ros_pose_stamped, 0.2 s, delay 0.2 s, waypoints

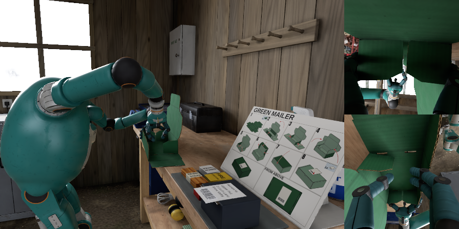R 450 -122 92, 13 36 -93, -99 14 -8, 31, tips 0 -25 146, 12 24 147, -12 24 147. L 487 91 42, -10 -88 -47, 99 -11 -1, 126, tips 0 94 133, 12 -83 141, -12 -85 138. Base. Camera 187 -1156 375, 31 94 -16, 95 -31 1
right_pose: {position: {x: 0.4501, y: -0.1223, z: 0.0918}, orientation: {x: -0.650, y: 0.735, z: 0.093, w: 0.168}}
right_gripper: {position: 0.0312}
right_thumb: {thumb_x: 0.0000, thumb_y: -0.0246, thumb_z: 0.1456}
right_index: {index_x: 0.0115, index_y: 0.0236, index_z: 0.1465}
right_middle: {middle_x: -0.0115, middle_y: 0.0238, middle_z: 0.1466}
left_pose: {position: {x: 0.4873, y: 0.0907, z: 0.0422}, orientation: {x: 0.637, y: 0.574, z: -0.385, w: 0.341}}
left_gripper: {position: 0.1261}
left_thumb: {thumb_x: 0.0000, thumb_y: 0.0936, thumb_z: 0.1329}
left_index: {index_x: 0.0115, index_y: -0.0831, index_z: 0.1407}
left_middle: {middle_x: -0.0115, middle_y: -0.0852, middle_z: 0.1384}
base: {forward: 0.0000, left: 0.0000, turn_left: 0.000}

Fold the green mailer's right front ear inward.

right_pose: {position: {x: 0.4000, y: -0.1797, z: 0.1018}, orientation: {x: -0.652, y: 0.735, z: 0.099, w: 0.160}}
right_gripper: {position: 0.0315}
right_thumb: {thumb_x: 0.0000, thumb_y: -0.0247, thumb_z: 0.1456}
right_index: {index_x: 0.0115, index_y: 0.0243, index_z: 0.1471}
right_middle: {middle_x: -0.0115, middle_y: 0.0239, middle_z: 0.1473}
left_pose: {position: {x: 0.4873, y: 0.0900, z: 0.0409}, orientation: {x: 0.641, y: 0.572, z: -0.385, w: 0.337}}
left_thumb: {thumb_x: 0.0000, thumb_y: 0.0860, thumb_z: 0.1375}
left_index: {index_x: 0.0115, index_y: -0.0771, index_z: 0.1427}
left_middle: {middle_x: -0.0115, middle_y: -0.0797, middle_z: 0.1413}
base: {forward: 0.0001, left: 0.0004, turn_left: 0.000}
